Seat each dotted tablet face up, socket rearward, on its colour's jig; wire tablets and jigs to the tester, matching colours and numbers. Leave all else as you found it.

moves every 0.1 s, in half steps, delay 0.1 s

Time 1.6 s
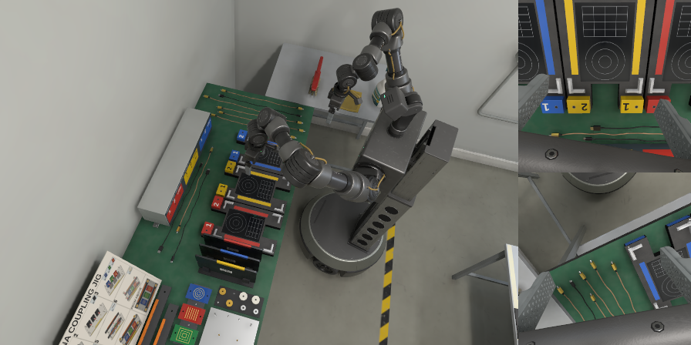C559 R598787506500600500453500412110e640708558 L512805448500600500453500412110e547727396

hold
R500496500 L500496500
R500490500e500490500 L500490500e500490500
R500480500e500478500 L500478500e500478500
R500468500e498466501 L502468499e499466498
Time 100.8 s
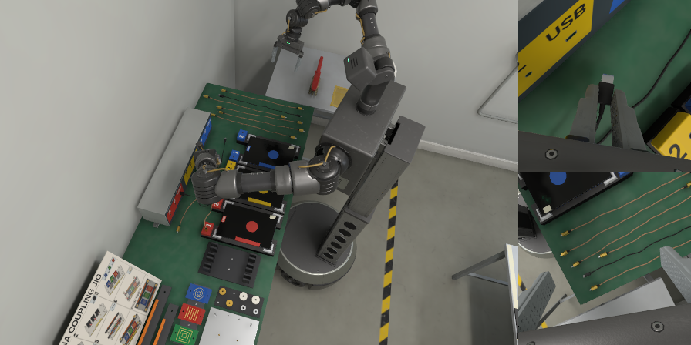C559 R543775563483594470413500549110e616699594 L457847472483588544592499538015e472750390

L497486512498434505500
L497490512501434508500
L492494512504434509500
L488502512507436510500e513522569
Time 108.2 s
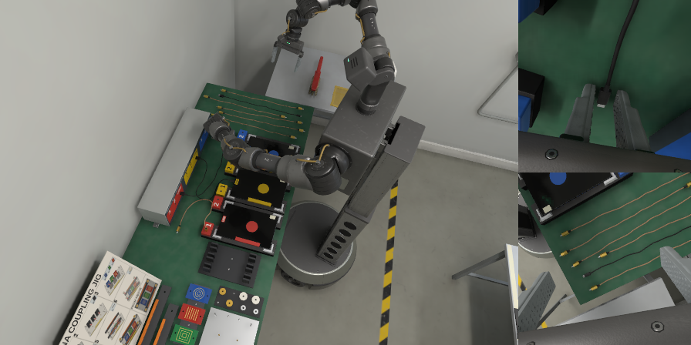C559 R543775563483594470413500549110e616699594 L475861517503594534400500509021e496777441

hold
hold
hold
hold
L500472496500502500500
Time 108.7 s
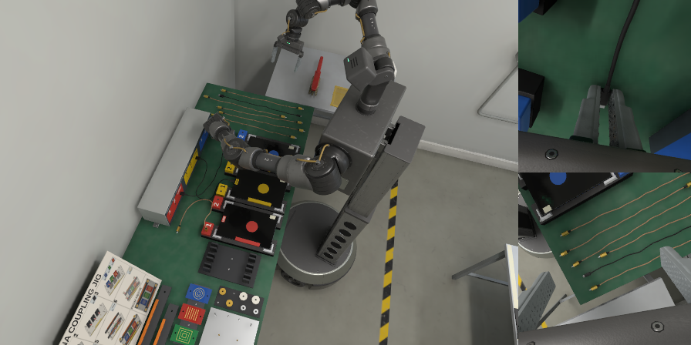C559 R543775563483594470413500549110e616699594 L475861518503594534400500509011e496777441

L499442487500506500500
L495410465496516502500e450462452
L494402442495528502500e444452442
L490404415493540503500e439444431
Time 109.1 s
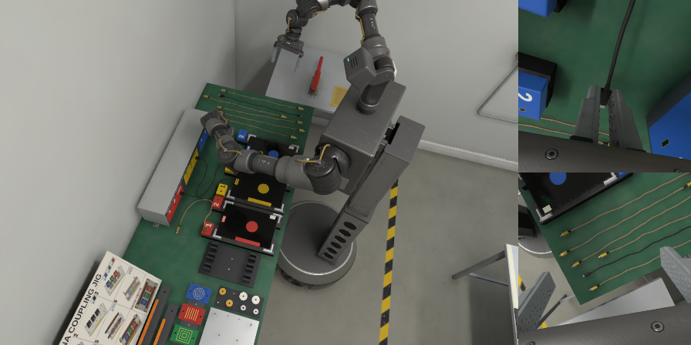C559 R543775563483594470413500549110e616699594 L474848513504594533401498516011e490773435

L488420394491550504500e438432420
L488440379491558504500e439416413
L487454368490560502500e445404411
L488468361490562502500e456408410
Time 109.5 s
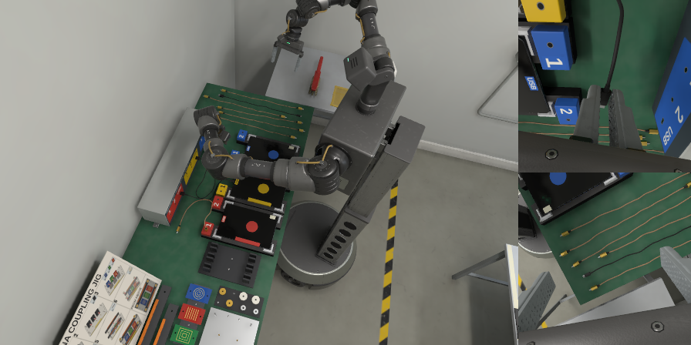C559 R543775563483594470413500549110e616699594 L472833492510596525413496550011e478760419

L488478361491560500500e469420415
L488486361495562498500e479436413
L488494359496562495500
L488504361496562495500
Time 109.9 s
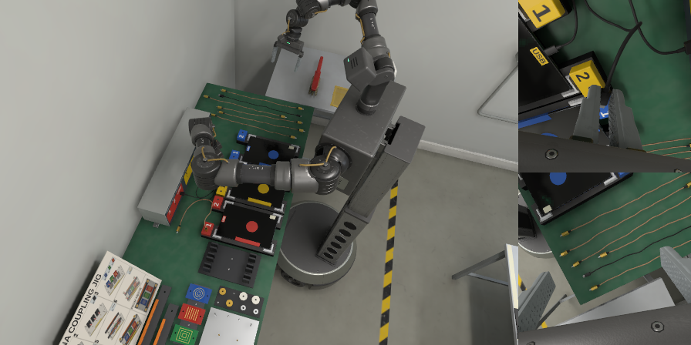C559 R543775563483594470413500549110e616699594 L470829464518597514442499581011e471744400

L487510363498560495500
L490520364499560492500
L491530366499560492500
L493544372500558491500
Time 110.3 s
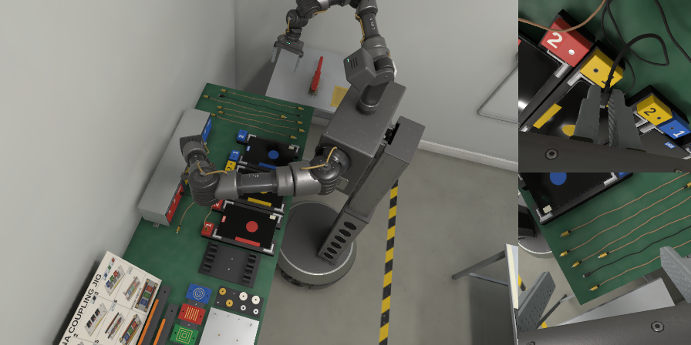C559 R543775563483594470413500549110e616700594 L468832436527596504481502598011e471740384

L496558377500556491500
L501578399502548490500e505526482
L507590418501538493500e506538493
L516578447501524497500e509544490
